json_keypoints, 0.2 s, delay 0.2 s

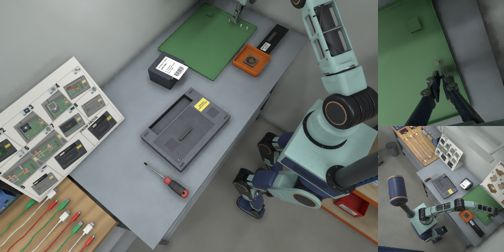R 618 -381 42, 21 -1 -98, -7 -100 0, 7. Base. Camera 177 574 884, 27 -36 -89, -79 -61 0
{"arm": {"points": [593.2, -380.1, 159.1, 618.8, -367.7, 41.7, 616.8, -395.0, 41.6]}, "base": [0.0, 0.0, 0.000]}

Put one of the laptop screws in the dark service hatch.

{"arm": {"points": [588.1, -370.2, 185.5, 613.4, -361.4, 68.1, 612.0, -381.4, 68.0]}}
